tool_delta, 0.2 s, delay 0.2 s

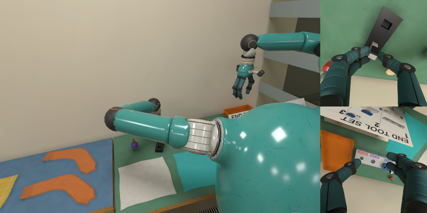R 361 400 837, -1 100 0, -82 -1 -57, 52, tips 0 -35 145, 12 35 147, -12 34 146. L -73 672 929, 3 98 18, -96 8 -26, 13, tips 0 16 145, 12 -15 147, -12 -15 147. Base. Camera 1535, -5 46 89, 99 10 0

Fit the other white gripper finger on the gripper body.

R500500500500500500501t500500500i500500500m500499500 L500500500500500500494t500500500i500501500m500510500 B500500500
